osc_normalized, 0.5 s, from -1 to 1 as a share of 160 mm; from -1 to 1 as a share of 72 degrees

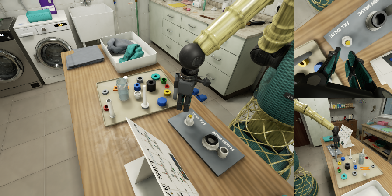R 683 -267 115, 0 0 -100, 86 50 0, 25. Camera 1102 39 612, -43 -60 -67, -79 61 -3

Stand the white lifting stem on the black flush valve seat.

[0.243, -0.584, 0.277, -0.003, -0.003, 0.000, 0.56]
